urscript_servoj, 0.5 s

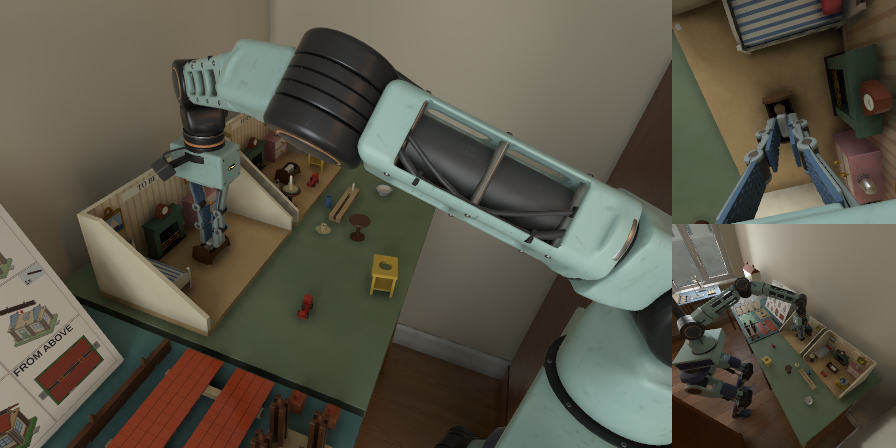R joints -33 69 -56 64 55 72 50, 663 76 56, 0 0 -100, 94 35 0, 13. Torso joints 320. Base. Camera 103 436 557, 50 -65 -58, -74 -66 10
servoj([-0.5720, 1.2036, -0.9813, 1.1241, 0.9577, 1.2500, 0.8739])
rq_move(231)
set_torso([0.320])
set_base([0.000, 0.000, 0.0000])

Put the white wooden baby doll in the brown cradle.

servoj([-0.5691, 1.2092, -0.9778, 1.1204, 0.9592, 1.2465, 0.8746])
rq_move(212)
